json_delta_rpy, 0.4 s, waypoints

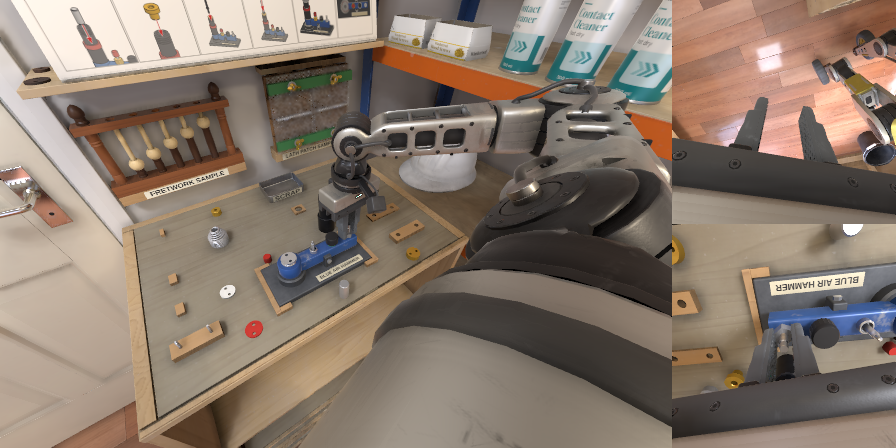R 334 -375 80, 1 0 -100, 16 99 0, 17. L 310 309 239, 0 0 -100, -71 -70 0, 35. Base. Head -49 44. Camera 94 -62 478, 47 -54 -69, -75 -66 0

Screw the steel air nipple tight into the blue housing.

{"right": {"position": {"x": 0.1, "y": 1.4, "z": 0.0}, "rotation": {"roll": -0.1, "pitch": 0.0, "yaw": -33.3}, "grip": 0.07}, "left": {"position": {"x": 0.3, "y": 0.1, "z": -0.2}}, "base": {"forward": 0.0, "left": 0.1, "turn_left": 0.0}}
